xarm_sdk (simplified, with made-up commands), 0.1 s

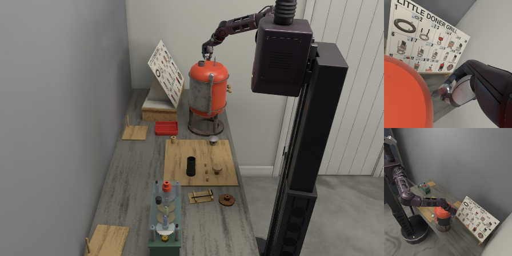R 373 -612 362, 0 0 -100, 80 -60 0, 7, tips 8 26 104, 14 53 105, 6 38 53, -8 36 47, -18 35 43. Base. Camera 131 1104 983, 15 -84 -52, -98 -19 3
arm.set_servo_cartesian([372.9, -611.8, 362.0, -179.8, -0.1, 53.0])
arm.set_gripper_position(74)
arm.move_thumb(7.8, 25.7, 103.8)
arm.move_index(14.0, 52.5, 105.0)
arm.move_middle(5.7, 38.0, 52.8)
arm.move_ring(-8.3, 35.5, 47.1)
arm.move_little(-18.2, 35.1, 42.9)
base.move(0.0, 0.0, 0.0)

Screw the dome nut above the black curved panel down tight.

arm.set_servo_cartesian([372.5, -612.9, 362.1, -179.7, -0.1, 42.5])
arm.set_gripper_position(0)
arm.move_thumb(20.1, 58.6, 86.9)
arm.move_index(18.8, 21.1, 88.0)
arm.move_middle(5.7, 37.3, 52.7)
arm.move_ring(-9.0, 36.2, 46.3)
arm.move_little(-18.0, 35.1, 42.9)
